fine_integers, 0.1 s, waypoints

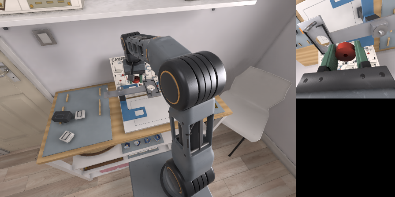R 498 82 314, 0 -1 -100, 12 99 -1, 39. Base. Head -15 50. Camera 15 147 737, 62 -17 -77, -26 -97 0
49842,8220,31424,-1911,-31330,108,3886,0,0,0,-2609,8715

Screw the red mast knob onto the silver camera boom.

50424,16172,30512,2232,-31327,56,2889,-17,1,-5,-2449,8715
